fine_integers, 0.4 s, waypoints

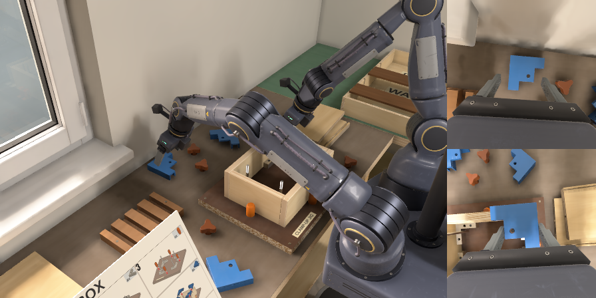R 454 -113 130, 41 0 -91, 0 -100 0, 69. L 731 134 63, 41 2 -91, 5 -100 0, 87. Base. Camera -67 907 908, 48 -64 -60, -80 -60 1
45358,-11262,12973,30709,77,6540,6939,73070,13366,6343,-30629,-723,-6551,8746,0,0,0

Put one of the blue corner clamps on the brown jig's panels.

45347,-11196,12170,30706,72,6560,5396,73078,13370,6330,-30628,-722,-6549,8746,-1,1,-2
